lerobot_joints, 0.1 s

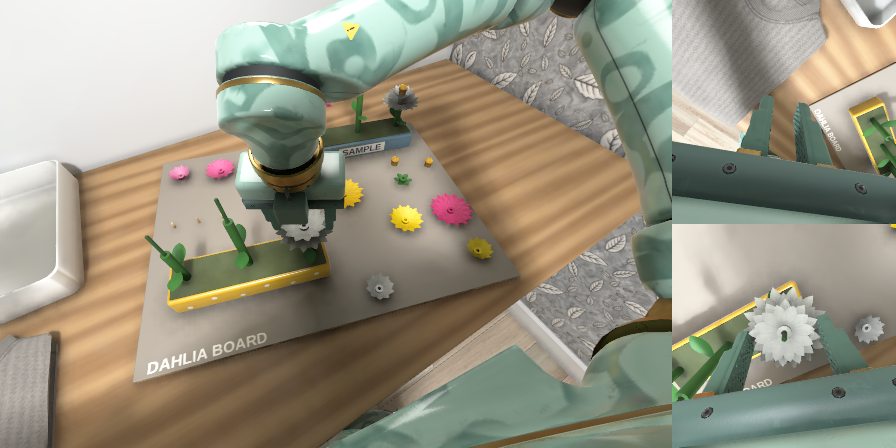R joints 126 26 -104 124 -115 97 -90, 428 -82 912, 16 -7 -99, -40 -92 0, 63. L joints 141 77 -96 125 -119 139 -144, 380 343 1031, 0 0 -100, 61 -79 0, 21. Torso joints 204. Base. Head -24 54. Camera 195 -30 1226, 54 -24 -81, -41 -91 0
{"right_j1.pos": 125.7, "right_j2.pos": 25.6, "right_j3.pos": -103.8, "right_j4.pos": 123.8, "right_j5.pos": -114.7, "right_j6.pos": 97.1, "right_j7.pos": -89.8, "right_grip.pos": 57, "left_j1.pos": 141.0, "left_j2.pos": 76.8, "left_j3.pos": -96.4, "left_j4.pos": 125.4, "left_j5.pos": -118.9, "left_j6.pos": 138.8, "left_j7.pos": -143.6, "left_grip.pos": 19, "t1.pos": 203.6, "forward.pos": 0.0, "left.pos": 0.0, "turn_left.pos": 0.0, "pan.pos": -24.0, "tilt.pos": 54.0}

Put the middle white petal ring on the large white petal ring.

{"right_j1.pos": 125.6, "right_j2.pos": 25.7, "right_j3.pos": -103.8, "right_j4.pos": 123.9, "right_j5.pos": -114.8, "right_j6.pos": 97.1, "right_j7.pos": -89.9, "right_grip.pos": 71, "left_j1.pos": 141.0, "left_j2.pos": 76.8, "left_j3.pos": -96.4, "left_j4.pos": 125.4, "left_j5.pos": -118.9, "left_j6.pos": 138.8, "left_j7.pos": -143.6, "left_grip.pos": 19, "t1.pos": 203.5, "forward.pos": 0.1, "left.pos": 0.1, "turn_left.pos": 0.0, "pan.pos": -23.8, "tilt.pos": 53.9}
